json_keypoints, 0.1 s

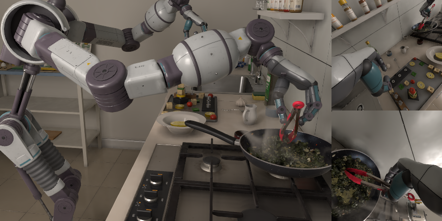R 821 -722 190, -21 -45 -87, 89 -45 2, 22, tips 22 34 153, 30 77 154, 6 76 153. L 740 103 295, -9 -14 -99, -82 57 -1, 7, tips 24 -38 133, 26 -78 135, 9 -54 93. Base. Camera 355 -1470 480, 14 94 -32, 99 -15 0
{"right": {"points": [846.2, -668.3, 293.6, 801.9, -712.8, 189.2, 839.7, -732.1, 190.0], "thumb": [21.7, 33.7, 153.0], "index": [29.9, 77.4, 153.9], "middle": [5.9, 75.9, 153.1]}, "left": {"points": [751.3, 120.1, 413.4, 728.9, 110.5, 295.1, 751.4, 95.0, 295.3], "thumb": [24.5, -38.2, 133.3], "index": [26.2, -77.7, 135.3], "middle": [8.5, -54.1, 93.0]}, "base": [0.0, 0.0, 0.000]}

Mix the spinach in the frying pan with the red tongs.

{"right": {"points": [844.8, -648.3, 296.9, 809.3, -690.5, 189.5, 833.4, -702.7, 189.8], "thumb": [22.8, 67.2, 141.8], "index": [29.2, 55.6, 145.2], "middle": [6.5, 62.5, 147.3]}, "left": {"points": [751.3, 120.4, 412.6, 728.9, 110.9, 294.3, 751.4, 95.3, 294.4], "thumb": [24.4, -38.2, 133.3], "index": [26.6, -78.1, 134.9], "middle": [8.5, -54.1, 93.2]}, "base": [-0.2, 0.1, 0.000]}
